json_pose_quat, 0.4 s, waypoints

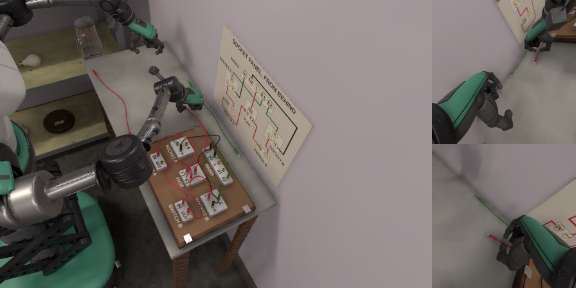R 664 30 34, -1 6 -100, 98 20 0, 5, tips 18 32 106, 18 61 107, 7 44 74, -10 40 66, -21 39 60. L 604 252 140, -1 1 -100, -91 42 1, 37, tips 15 -11 113, 15 -82 113, 6 -44 75, -10 -40 66, -21 -39 59. Base. Camera 312 -644 900, 35 46 -82, 87 -48 10
{"right": {"position": [0.664, 0.030, 0.034], "rotation": [0.023, -0.632, -0.774, -0.021], "gripper": 0.005, "thumb": [0.018, 0.032, 0.106], "index": [0.018, 0.061, 0.107], "middle": [0.007, 0.044, 0.074], "ring": [-0.010, 0.040, 0.066], "little": [-0.021, 0.039, 0.060]}, "left": {"position": [0.604, 0.252, 0.140], "rotation": [0.002, 0.536, -0.844, -0.004], "gripper": 0.037, "thumb": [0.015, -0.011, 0.113], "index": [0.015, -0.082, 0.113], "middle": [0.006, -0.044, 0.075], "ring": [-0.010, -0.040, 0.066], "little": [-0.021, -0.039, 0.059]}, "base": [0.000, 0.000, 0.000]}

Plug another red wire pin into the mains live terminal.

{"right": {"position": [0.666, 0.040, 0.014], "rotation": [0.023, -0.630, -0.776, -0.024], "thumb": [0.018, 0.032, 0.107], "index": [0.018, 0.062, 0.108], "ring": [-0.010, 0.040, 0.067]}, "left": {"position": [0.603, 0.252, 0.140], "middle": [0.006, -0.043, 0.074], "ring": [-0.010, -0.040, 0.065], "little": [-0.021, -0.039, 0.060]}}
